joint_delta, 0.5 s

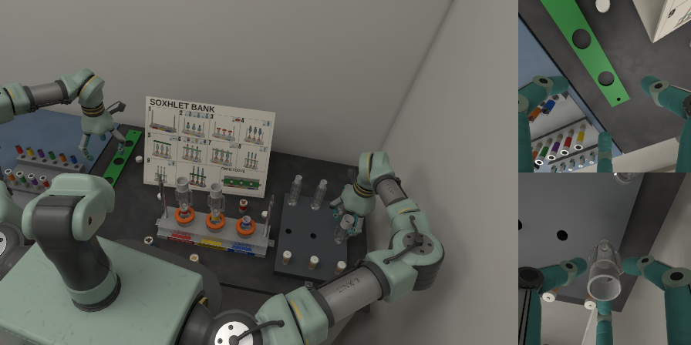R joints 100 50 -109 77 -110 95 -89, 561 -389 136, 0 0 -100, -9 -100 0, 45, tips 0 -30 146, 26 15 146, -27 15 146. L joints 103 56 -111 86 -111 97 -80, 526 401 148, 0 0 -100, 19 -98 0, 87, tips 0 52 146, 45 -26 146, -45 -26 146. Torso joints 342. Base. Camera -136 -253 1008, 66 14 -74, 32 -94 10

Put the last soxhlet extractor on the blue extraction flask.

R498500501500500498501477t500510500i491495500m509495500 L500500500500500500500501t500500500i500500500m500500500 B500500500
